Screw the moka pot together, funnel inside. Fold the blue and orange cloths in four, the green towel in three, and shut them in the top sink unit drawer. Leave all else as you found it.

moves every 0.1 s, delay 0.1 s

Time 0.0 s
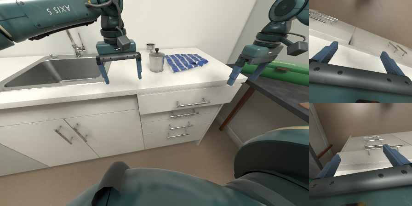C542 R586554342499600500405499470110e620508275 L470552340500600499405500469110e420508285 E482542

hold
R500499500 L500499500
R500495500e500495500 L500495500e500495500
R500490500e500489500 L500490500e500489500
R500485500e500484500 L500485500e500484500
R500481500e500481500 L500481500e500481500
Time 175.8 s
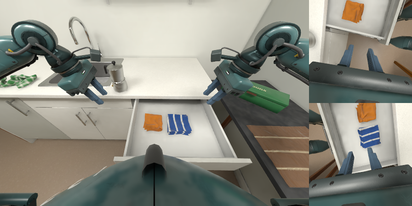C546 R550568323470595510501490599036e623542275 L450568324529595509499510401036e376538277 E500546

R500478500e500477500 L500477500e500478500
R500480500e500479500 L500479500e499479500
R500484500e500482499 L500485500e499483499
Re501488498 L500493500e498488498
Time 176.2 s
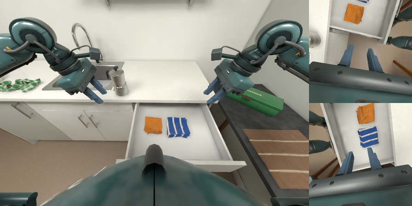C546 R550568323470595510501490599036e623542276 L450567324529595509499510401036e376537277 E500546

Le498494498
hold
hold
hold
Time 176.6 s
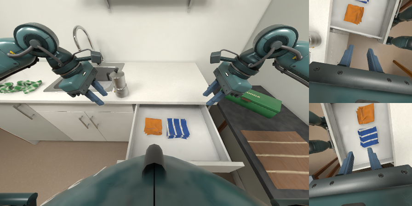C546 R550570323470595510501490599036e624542275 L450569324529595509499510401036e376538276 E500546

L500499500
B500502500
B500505500
B501509500
B502512500
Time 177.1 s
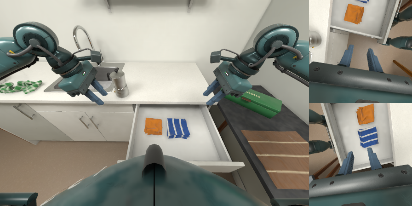C546 R550569323470595510501490599036e623542275 L450569324529595509499510401036e375538276 E500546

B502516500
B502519500
B502522500
B503525499
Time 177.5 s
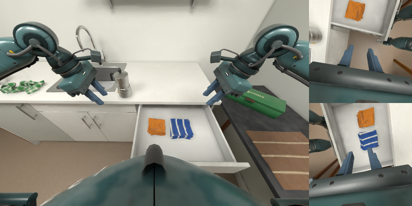C546 R550569323470595510501490599036e623542275 L450569324529595509499510401036e375538276 E500546

B503528499
B504531499
B504533500
B504535500
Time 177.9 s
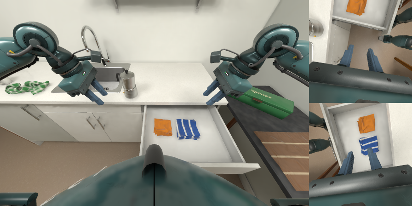C546 R550569323470595510501490599036e622542275 L450569324529595509499510401036e374538276 E500546

B504536499
B504537499
B504538499
B505539500
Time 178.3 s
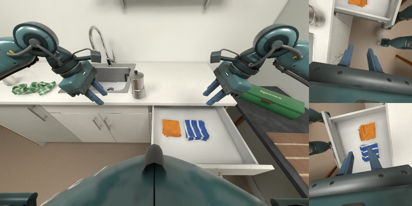C546 R550569323470595510501490599036e624542275 L450569324529595509499510401036e376538276 E500546

B505540499
B505540499
B504539499
B504538500
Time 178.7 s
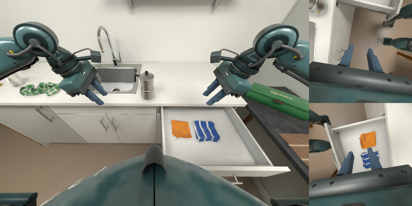C546 R550569323470595510501490599036e624542275 L450569324529595509499510400036e376538276 E500546

B504537500
B505536499
B504534499
B504532499
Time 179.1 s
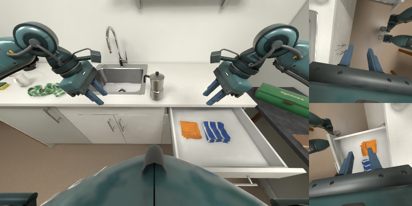C546 R550569323470595510501490599036e624542275 L450569324529595509499510401036e376538276 E500546

B503529500
B503526500
B503524500
B503522499
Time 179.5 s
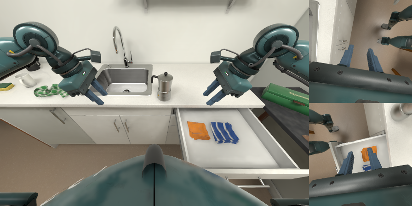C546 R550569323470595510501490599036e623542275 L450569324529595509499510401036e375538276 E500546

B502518499
B501514500
B501510500
B501507500
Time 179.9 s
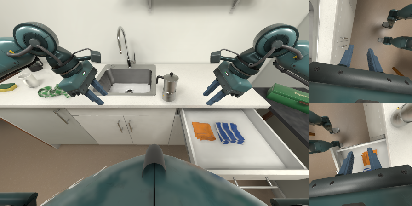C546 R550569323470595510501490599036e624542275 L450569324529595509499510401036e376538276 E500546

hold
B500502500
B501502500
B501504500
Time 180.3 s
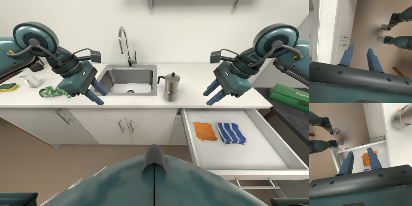C546 R550569323470595510501490599036e624542275 L450569324529595509499510400036e376538276 E500546

B502507500
B503509500
B504511500
B504513500
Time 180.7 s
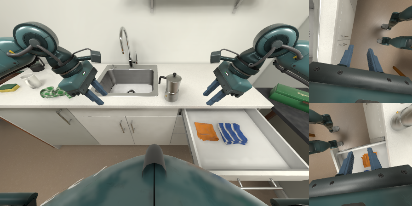C546 R550569323470595510501490599036e624542275 L450569324529595509499510401036e376538276 E500546

B504515500
B505517500
B506519500
B507521500
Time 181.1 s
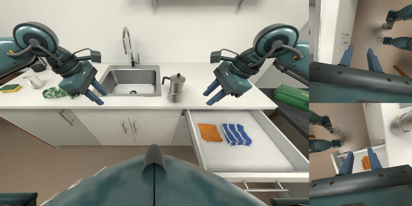C546 R550569323470595510501490599036e623542275 L450569324529595509499510401036e375538277 E500546

B507522500
B508524500
B508526500
B509527500
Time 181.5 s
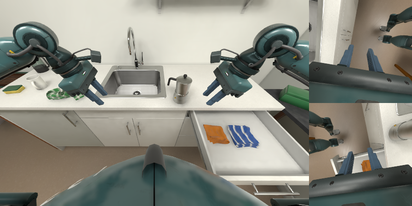C546 R550569323470595510501490599036e624542275 L450569324529595509499510401036e376538276 E500546

B509529500
B510531500
B510532500
B510533500
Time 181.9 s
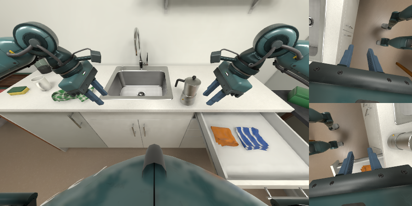C546 R550569323470595510501490599036e624542275 L450569324529595509499510401036e376538276 E500546

B511535500
B511536500
B511536500
B512537500
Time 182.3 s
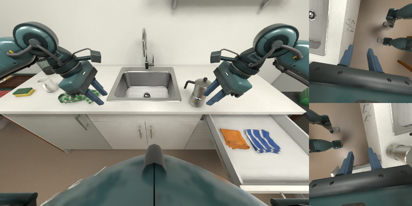C546 R550569323470595510501490599036e622542276 L450569324529595509499510401036e374538277 E500546

B513538500
B512539500
B512540500
B513540500
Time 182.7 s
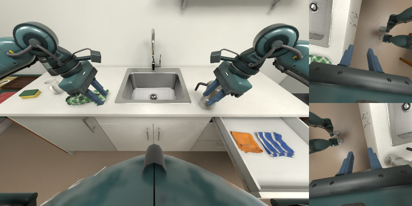C546 R550569323470595510501490599036e624542275 L450569324529595509499510400036e376538276 E500546

B513541500
B513541500
B513541500
B513541500
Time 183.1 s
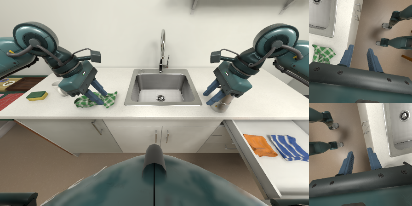C546 R550569323470595510501490599036e621542276 L450569324529595509499510400036e373538277 E500546

B513541500
B513541500
B513541500
B512540500
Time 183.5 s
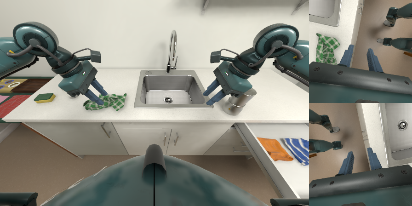C546 R550569323470595510501490599036e623542275 L450569324529595509499510401036e376538276 E500546

B512540500
B513540500
B513540500
B512538500
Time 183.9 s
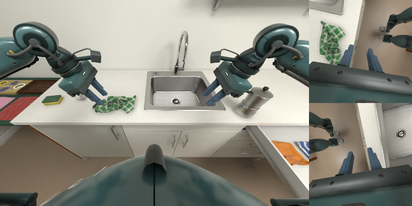C546 R550569323470595510501490599036e623542275 L450569324529595509499510401036e376538276 E500546

B511537500
B511536500
B511535500
B511534501
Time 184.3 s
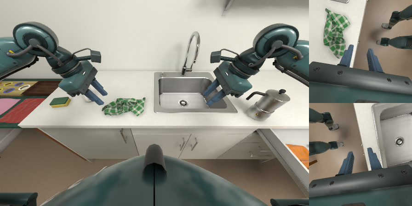C546 R550569323470595510501490599036e624542275 L450569324529595509499510401036e376538276 E500546

B511533501
B510532500
B509530499
B509528500
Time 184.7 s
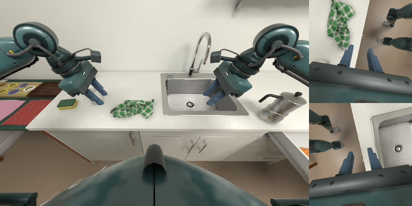C546 R550569323470595510501490599036e624542275 L450569324529595509499510400036e376538276 E500546

B509527500
B508525500
B507524500
B507522500
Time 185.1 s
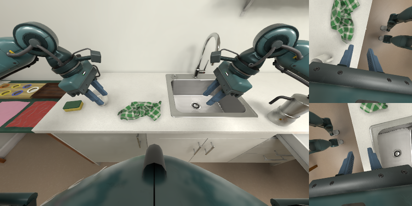C546 R550569323470595510501490599036e624542275 L450569324529595509499510400036e376538276 E500546

B506520500
B506518500
B505516500
B505514500
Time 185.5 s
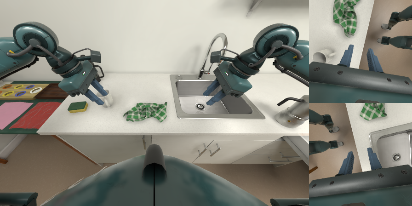C546 R550569323470595510501490599036e623542275 L450569324529595509499510400036e375538276 E500546

B504512500
B503510500
B502508500
B502506500
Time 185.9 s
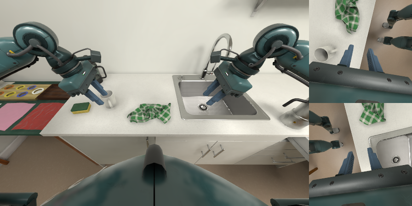C546 R550569323470595510501490599036e624542275 L450569324529595509499510400036e376538276 E500546

hold
B500501500
hold
hold
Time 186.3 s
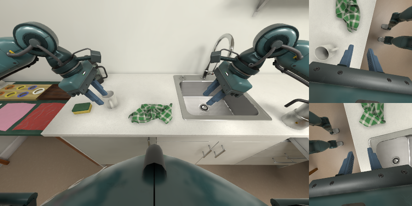C546 R550569323470595510501490599036e624542275 L450569324529595509499510400036e376538276 E500546

hold
hold
hold
hold
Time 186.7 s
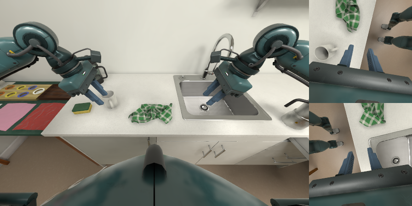C546 R550569323470595510501490599036e624542275 L450569324529595509499510401036e376538276 E500546

R494507504 L506507509
R487515509499500500500 L514515519499500500500
R480523515497500500500 L521523528497500500500
R476527518497500500500 L525526534497500500500
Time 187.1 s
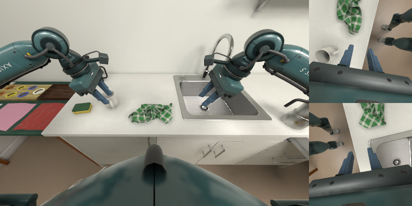C546 R547573326470595509501491600036e622544278 L454573329529595508499509400036e378539280 E500546

R473531519497500500500 L528530538498500499500
R472532520498500500500 L529531540498500499500
R472531520498500500500 L529531540498500500500
R473531520498500500500 L529531540498500500500
